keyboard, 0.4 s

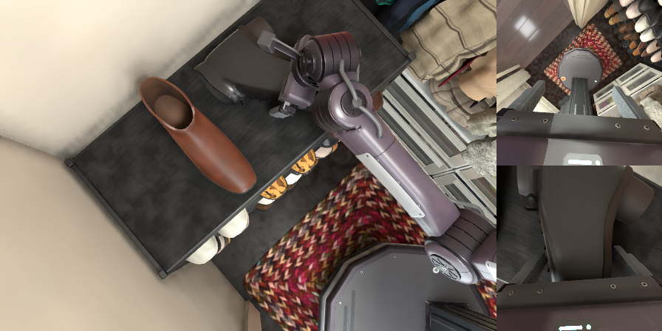R 65 944 268, -26 96 9, 31 0 95, 110. L 192 742 -328, 0 100 0, 7 0 100, 110. Camera 1912, -1 99 12, 100 1 0

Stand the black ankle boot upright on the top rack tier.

R> x44
